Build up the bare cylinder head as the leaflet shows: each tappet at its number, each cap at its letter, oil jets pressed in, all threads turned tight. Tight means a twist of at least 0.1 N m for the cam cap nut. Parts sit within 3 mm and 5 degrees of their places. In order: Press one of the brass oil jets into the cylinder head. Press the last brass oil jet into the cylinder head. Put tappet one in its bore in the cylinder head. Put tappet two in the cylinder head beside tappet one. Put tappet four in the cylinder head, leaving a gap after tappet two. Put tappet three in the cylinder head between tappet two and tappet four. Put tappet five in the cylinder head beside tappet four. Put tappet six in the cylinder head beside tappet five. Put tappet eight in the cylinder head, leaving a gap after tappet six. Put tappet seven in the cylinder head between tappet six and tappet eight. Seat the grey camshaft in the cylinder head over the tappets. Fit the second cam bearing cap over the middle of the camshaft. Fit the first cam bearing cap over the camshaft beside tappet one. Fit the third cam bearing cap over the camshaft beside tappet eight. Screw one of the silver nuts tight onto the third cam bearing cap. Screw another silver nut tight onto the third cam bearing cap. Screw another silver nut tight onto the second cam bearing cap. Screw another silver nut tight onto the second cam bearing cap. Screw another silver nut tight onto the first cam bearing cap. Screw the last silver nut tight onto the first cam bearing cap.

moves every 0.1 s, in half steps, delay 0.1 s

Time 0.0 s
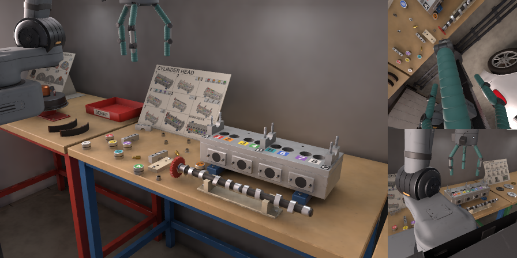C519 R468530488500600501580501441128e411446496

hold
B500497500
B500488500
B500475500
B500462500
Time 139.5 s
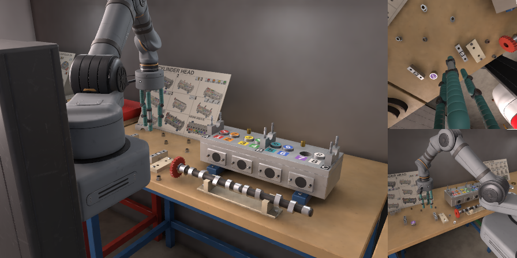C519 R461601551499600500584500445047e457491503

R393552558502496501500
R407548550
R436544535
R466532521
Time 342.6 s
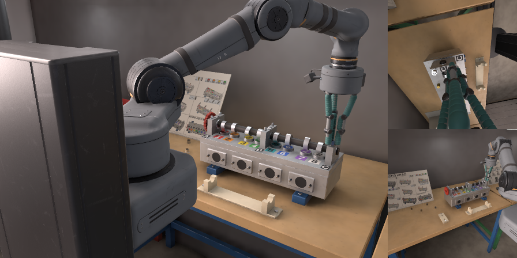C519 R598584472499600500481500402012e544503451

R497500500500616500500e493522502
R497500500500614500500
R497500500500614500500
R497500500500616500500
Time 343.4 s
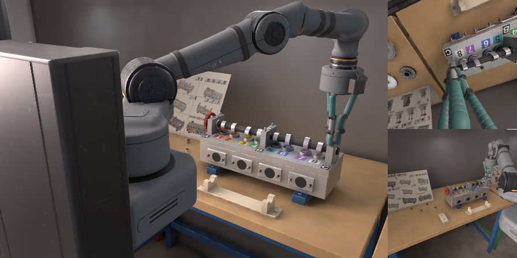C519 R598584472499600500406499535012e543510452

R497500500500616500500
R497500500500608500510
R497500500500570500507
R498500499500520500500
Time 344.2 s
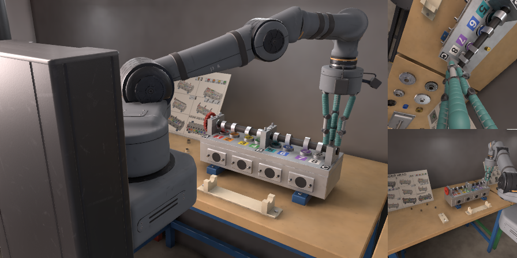C519 R598584472499600501427499569019e543514452

R500500500500384500500
R501500498500384500500
R500500500500384500500
R500498500500386500500e497482497
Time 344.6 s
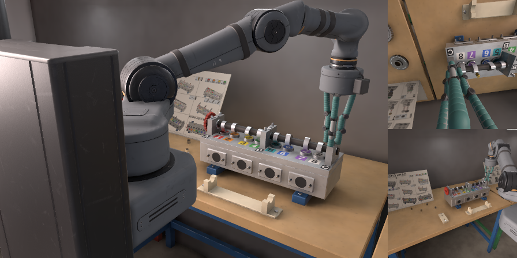C519 R598584472499600500401499488019e543509452

R500498500500384500500
R500500500500384500500
R500500500500384500500
R500500500502384501500e501486496
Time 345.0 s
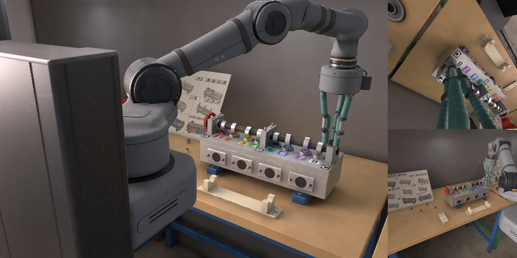C519 R598584472500600500445500416019e543505452

R502498501502384501500
R500500500500384500500
R500502500500384500500
R500500500500386500500
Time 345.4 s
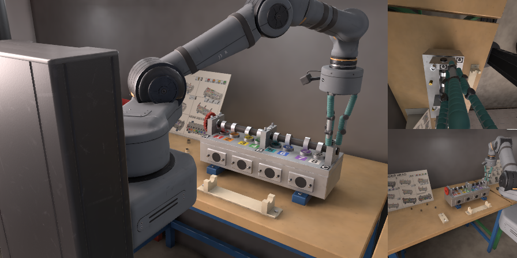C519 R598584472499600501529501404019e544501451

R500500500500384500500e504490498
R500498500500384500500
R498500499500386500500
R500500500500384500500
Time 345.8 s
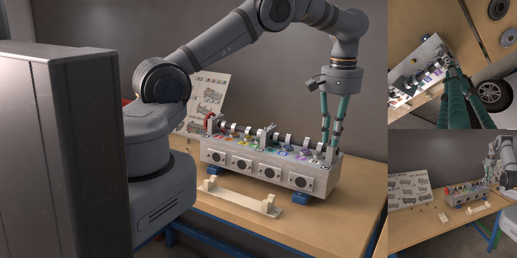C519 R598584472499600501592501460019e545498450

R500500500500384500500
R500500500500384500500e507494498
R500500500500384500500
R500500500500392500500
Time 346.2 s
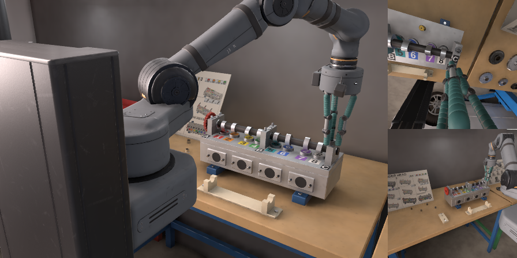C519 R598584472499600501589500545019e546495450

R501500498500432500500
R500500500
R499500502500496500500
hold
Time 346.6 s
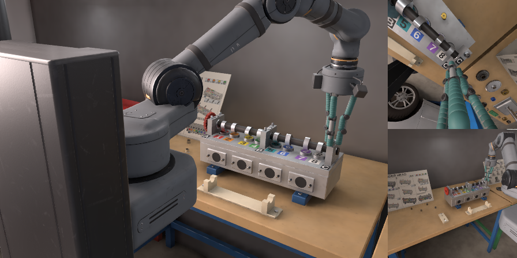C519 R598584472499600501564500577019e547494449

hold
R501500498500504500487
R500500500500514500500
R500500500500552500500
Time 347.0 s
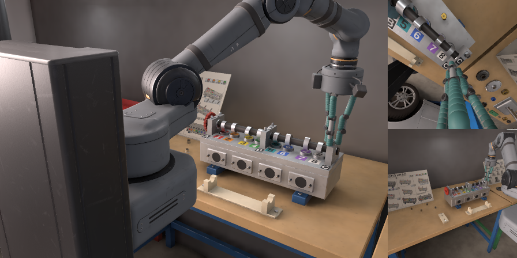C519 R598584472499600501565500576016e546494449

R499500502500592500500
R499500502500612500500
R499500502500616500500e496518507
R499500502502616501500
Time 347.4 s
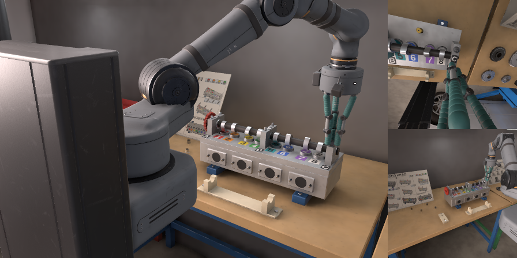C519 R598584472499600501598500518012e546495450

R499500502502614501500
R499500502500614500500
R499500502500614500500
R497500500500614500500e495518503
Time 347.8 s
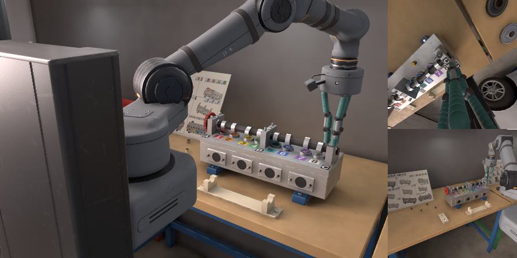C519 R598584472499600500578501437012e545499451

R497500500500616500500
R497500500500616500500
R497500500500616500500
R497500500500616500500e497518503
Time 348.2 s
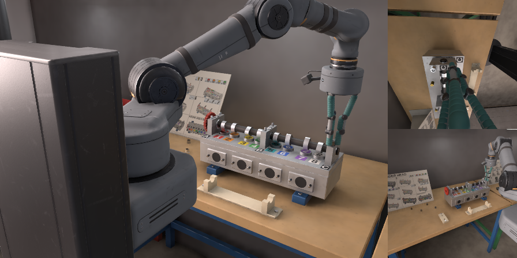C519 R598584472499600500502500400012e544502451

R497500500500616500500
R497500500500614500500
R497500500500614500500
R497500500500614500500e496522502
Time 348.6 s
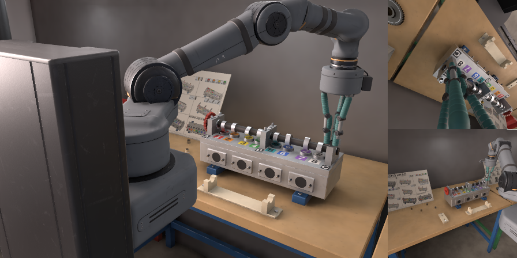C519 R598584472499600500425500433012e544506452

R497500500500616500500
R497500500500616500500
R497500500500616500500
R497500500500614500500e500526503
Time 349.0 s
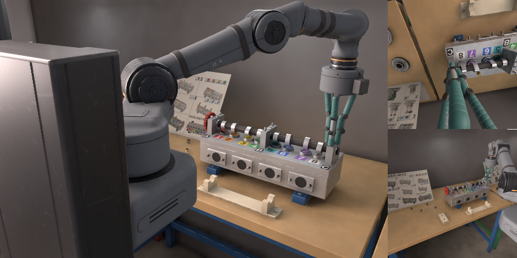C519 R598584472499600501401499514012e543510452

R497500500500614500500
R497500500500616500500
R497500500500608500510
R497500500500570500507
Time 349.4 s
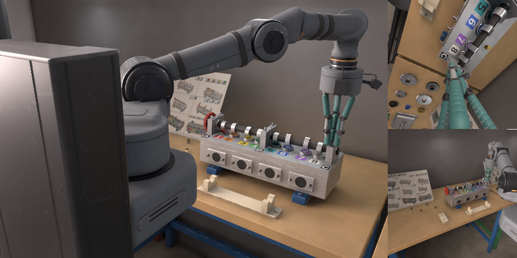C519 R598584472500600501446499584012e543515452

R497500500500520500500
R501498498500458500500
R501500498499408502500
R501500498500386500500
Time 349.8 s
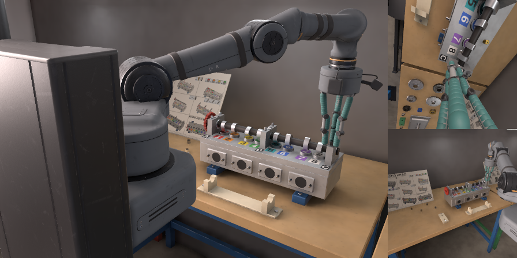C519 R598584472499600501444499583019e543515452

R500500500500384500500e498486499
R500498500500384500500
R502498501500384500500
R501500498500384500500
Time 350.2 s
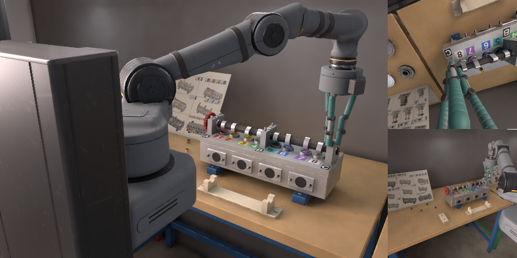C519 R598584472499600500401499510019e543511452

R500500500500384500500
R500500500500386500500
R499500502502386501500e498484496
R500500500502384501500
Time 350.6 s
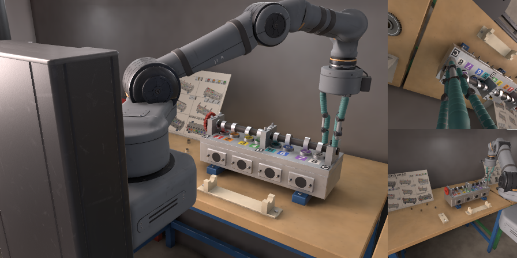C519 R598584472499600500428500431019e543506452

R500500500500382500500
R500500500500384500500
R500500500500386500500e504486498
R501500498500384500500
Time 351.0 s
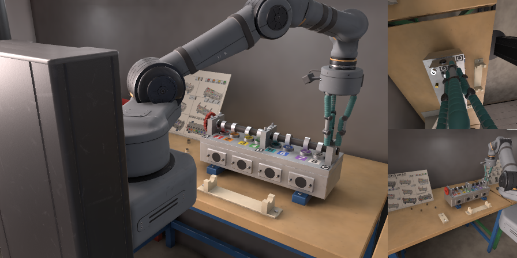C519 R598584472499600501507501400019e544502451

R500500500500384500500
R500500500500384500500e507486498
R500498500500384500500
R500500500500384500500
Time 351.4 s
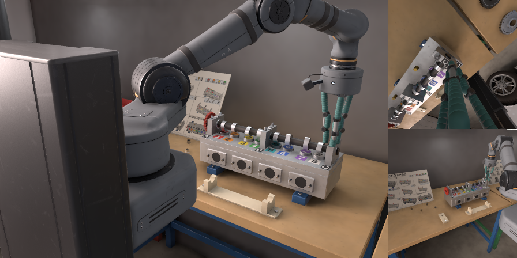C519 R598584472500600501581501441019e544499451

R500500500500384500500e507490498
R500500500499386502500
R500500500500386500500
R500500500500384500500
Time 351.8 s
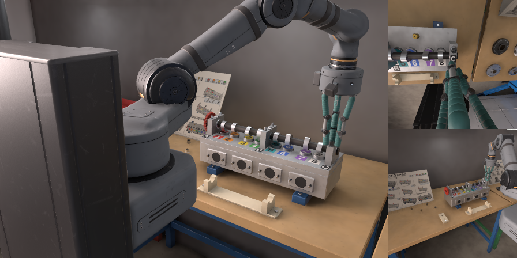C519 R598584472499600500597501524019e546496450

R500500500500392500500
R500500500500432500500e503500500
hold
hold
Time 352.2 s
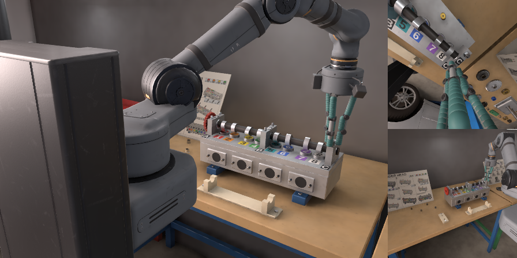C519 R598584472499600501564500577019e546494449

R500498500500500500500
hold
hold
R500500500500504500487
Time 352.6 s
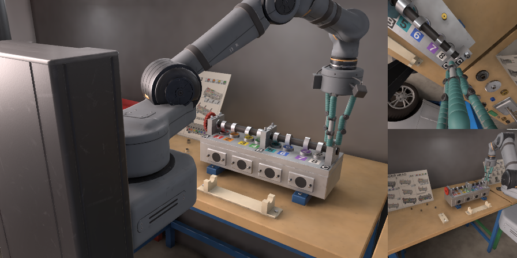C519 R598584472499600501564500577019e546494449

R500500500500514500500
R500500500500552500500
R500500500500592500500
R499500502500610500500
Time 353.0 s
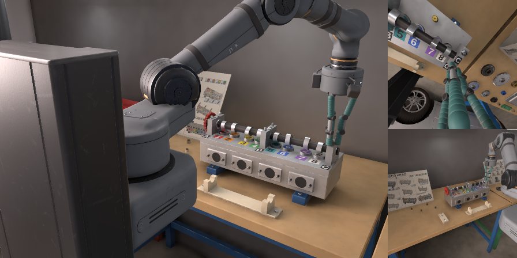C519 R598584472499600501582500557013e546495449

R499500502500614500500
R499500502500614500500
R499500502502614501500e495518503
R497500500502614501500
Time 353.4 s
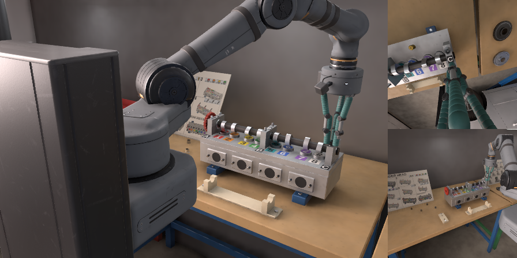C519 R598584472499600500597501475012e545497450

R497500500500614500500
R497500500500614500500
R497500500500614500500
R497500500500614500500e495520503
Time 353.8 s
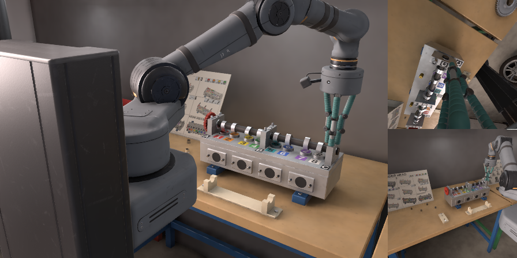C519 R598584472499600501544501410012e544500451

R497500500500616500500
R497500500500614500500
R497500500500614500500
R497500500500614500500
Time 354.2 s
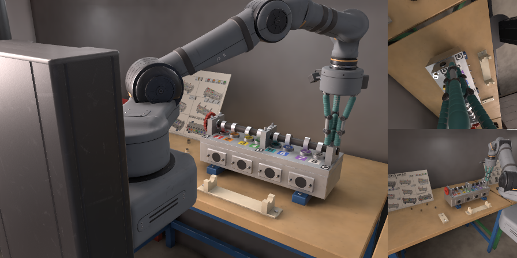C519 R598584472499600500461500408012e544504451

R497500500500612500500e496520502
R497500500500592500500
R497500500500570500500
R497500500500560500500
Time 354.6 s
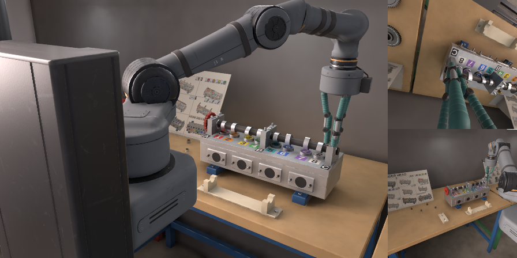C519 R598584472499600500409500459012e543508452

R497500500500558500500
R497500500500556500500
R497500500500556500500
R497500500500558500500
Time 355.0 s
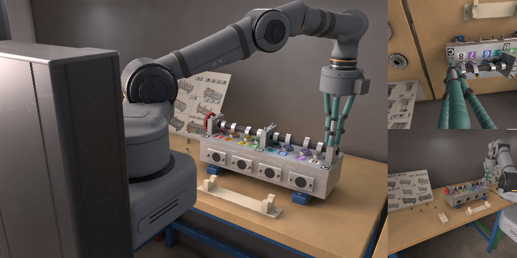C519 R598584472499600500400499501012e543509452

R497500500500556500500e503514503
R500500500500478500500
hold
hold
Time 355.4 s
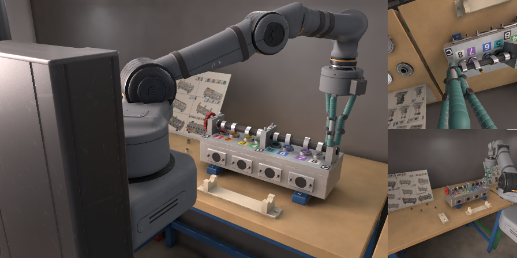C519 R598584472500600500400500509012e543511452

hold
hold
R500498500500498500510
R500498500500498500506
R500498500500500500500
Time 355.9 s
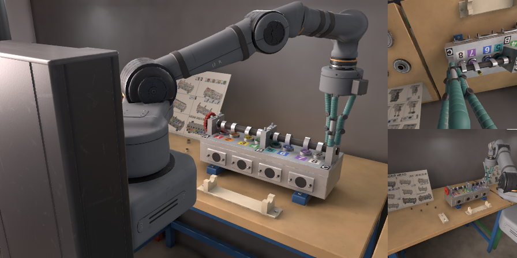C519 R598584472500600501400500507013e543510452

hold
hold
hold
R498494499
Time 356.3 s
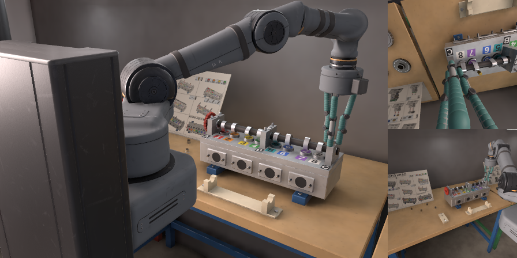C519 R598584472500600501400500507022e543510452

R498486499
R483478514500500500522
R455476540
R429478565
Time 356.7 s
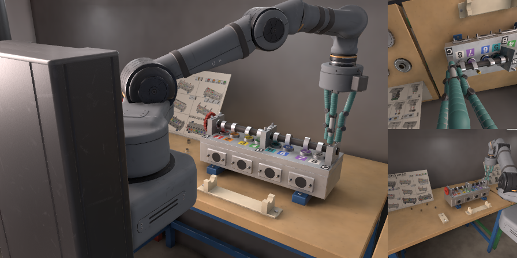C519 R597581473500600501400500507018e542508452

R414484579
R409486582
R410488581
R410488581499500502500
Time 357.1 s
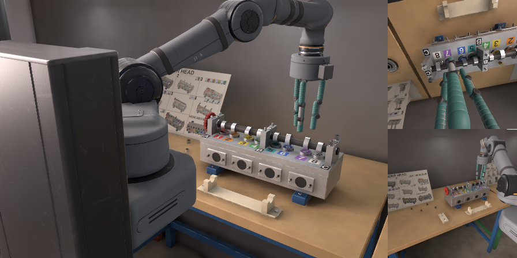C519 R579577489500600501400500507040e528504460

R409488582
R406490583499500502500e442504543
R407490581
R409490582
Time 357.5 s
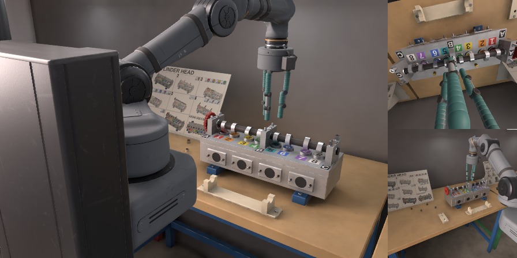C519 R559575506500600500400500507040e514503469

R410492581
R421494572
R440498552
R466500531
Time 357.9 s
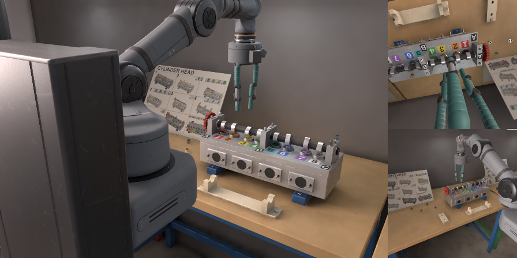C519 R540573523500600499400500507040e504503478

R487500512
hold
hold
hold
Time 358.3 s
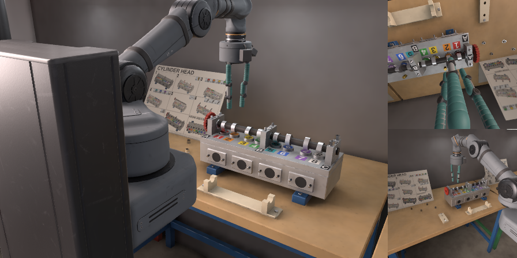C519 R536573527499600499400500508040e501504480

B500504500
B500514500
B500528500
B501541500
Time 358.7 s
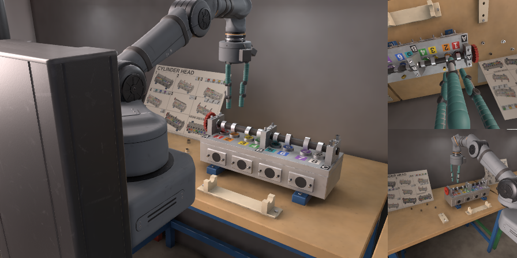C519 R534573528499600500400499507040e500504481

B501552500
B500558499
B500560499
B500557500
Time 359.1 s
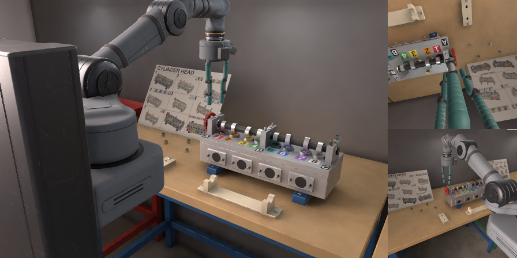C519 R517573541499600499400499507040e483504494

B500550500
B501539500
B501526500
B500512500
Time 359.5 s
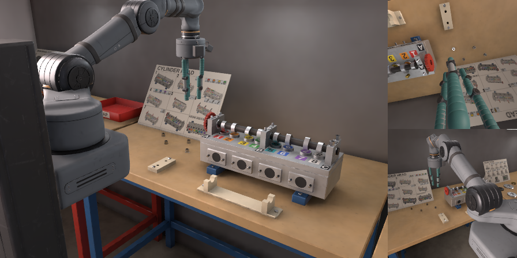C519 R498573554500600499400500507040e465504507

hold
hold
hold
R497500503
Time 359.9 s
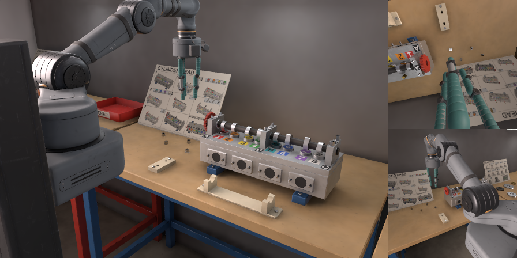C519 R497573555499600499400499508040e463504509

hold
hold
hold
R500512500500484500484
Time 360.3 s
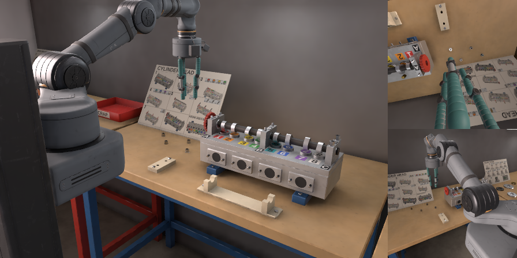C519 R497573556499600499400499508040e463504509

R499524502500466500500
R499540502500448500500
R500554500500434500500
R500560500500428500500
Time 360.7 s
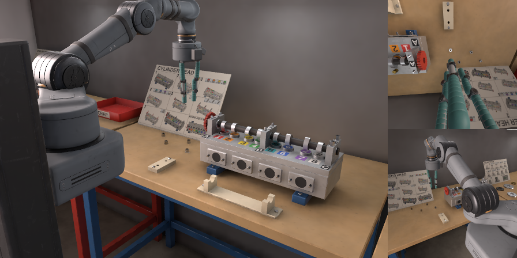C519 R496578556499600499401499484028e462505509

R499560502500428500500
R500560500500428500500
R500560500503428500500e497526497
R499560502503430500500
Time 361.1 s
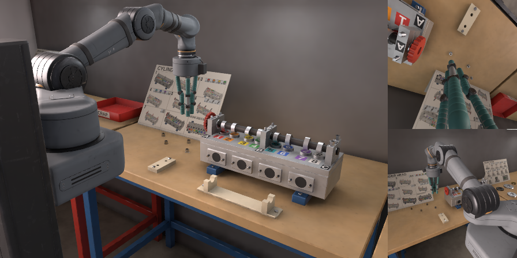C519 R496591556499600499424499435024e462509510

R499558502501430498500
R499558502500428500500
R499560502500428500500
R500562500501428498500
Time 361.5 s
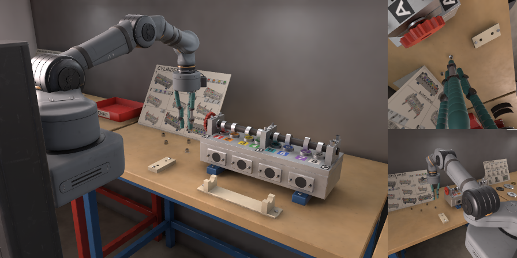C519 R496604556500600500468500405024e463515511

R500558500501432498500
R499552502500448500500
R499544502500466500500e500528503
R500526500502482501500
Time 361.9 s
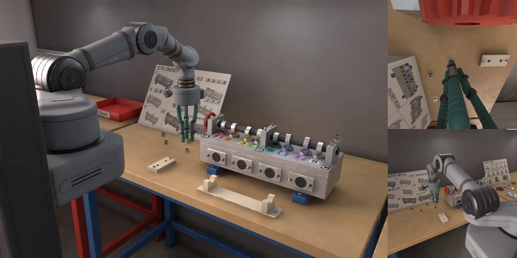C519 R496617556500600500516500401024e464520512

hold
hold
hold
R499514502500496497500
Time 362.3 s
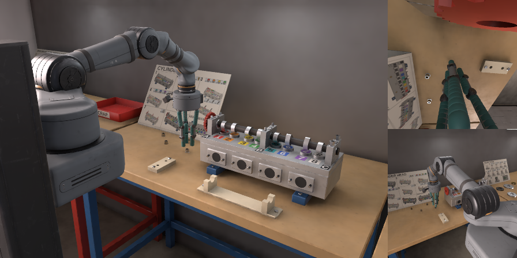C519 R496620556499600500524501403024e464523512

R499526502500490497500
R499530502
R502524501500496500483
R500516500
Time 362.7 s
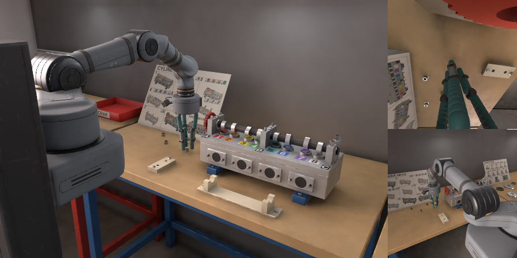C519 R496624556501600500528500404024e464525513

R500506500500500500500
R500500500500504500500
R500500500
hold
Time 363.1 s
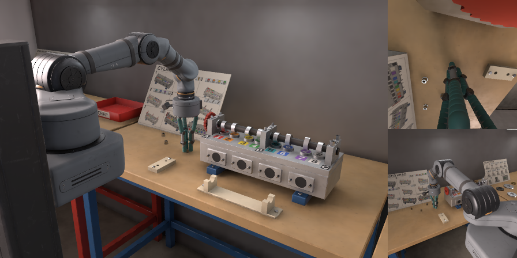C519 R496626556500600500528500404012e464527513

hold
R500490500
R501476498500496500500
R507448495500478500500
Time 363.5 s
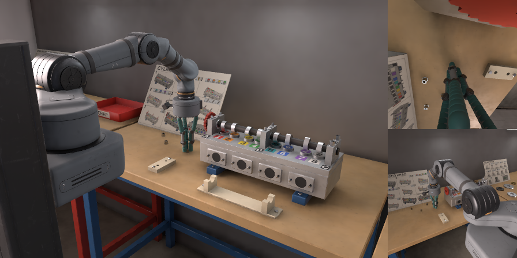C519 R496626556500600500527500404012e464526513

R513420490500458500500
R520402486499442502500
R523398483497432500500
R524398484496430502500e511440483
